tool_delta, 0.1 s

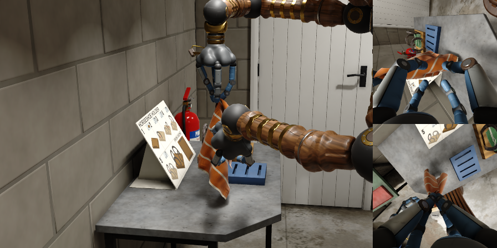R 95 299 1484, 0 100 0, 100 0 4, 3, tips 0 -6 182, 8 5 183, 0 16 179, -13 0 181. L 131 446 1336, 2 57 82, 69 58 -43, 58, tips 0 39 179, 38 0 179, 0 -39 179, -39 0 179. Base. Camera 682, -1 26 97, 100 3 0

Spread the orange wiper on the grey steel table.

R500500500500500500497t500513494i484496492m500491496r514500493 L500500500500500500499t500500501i500500500m500500501r500500500 B500500500
